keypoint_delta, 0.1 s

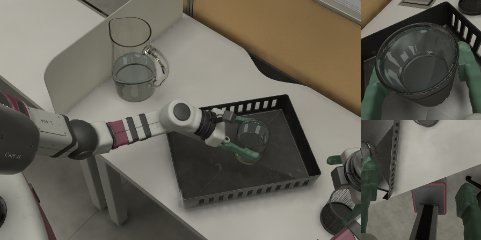R 312 777 389, 5 97 23, 13 22 -97, 100. L 196 1004 641, 90 44 -3, -4 0 -100, 84. Camera 1106, 2 82 57, 100 -2 0

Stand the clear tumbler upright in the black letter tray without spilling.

R499499499500500500500501500 L518509492501500510500500492
